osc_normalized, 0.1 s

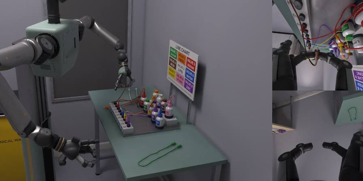R 422 -504 228, 86 20 -47, -23 97 -1, 24, tips 0 -22 129, 23 99 132, 0 20 131, -23 102 129. L 374 405 197, 28 -60 -75, 89 46 -3, 6, tips 0 11 129, 23 -78 146, 0 -13 131, -23 -78 145. Base. Camera 743 -1524 993, -14 91 -39, 99 17 3

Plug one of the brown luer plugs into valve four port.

[0.000, 0.000, 0.000, 0.000, 0.000, 0.000, 0.62, 0.000, 0.000, 0.000, 0.000, 0.000, 0.000, 0.000, 0.000, 0.000, 0.000, 0.000, 0.000, -0.019, -0.106, -0.025, -0.072, -0.068, 0.151, 1.00, 0.000, 0.000, 0.000, 0.000, 0.000, 0.000, 0.000, 0.000, 0.000, 0.000, 0.000, 0.000, 0.000, 0.000, 0.000]
